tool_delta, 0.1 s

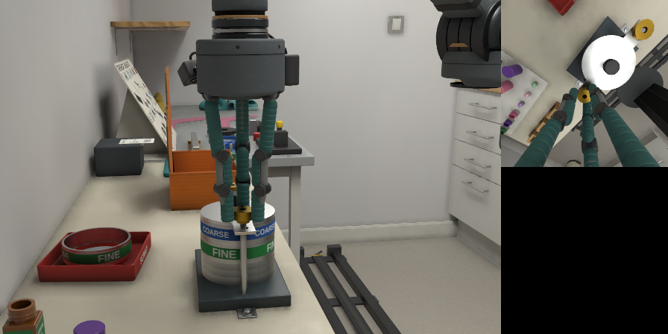R -11 198 619, 0 100 -1, 1 1 100, 25. Camera 325, 0 23 97, 100 1 0

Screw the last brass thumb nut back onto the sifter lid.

R500500503500500506490
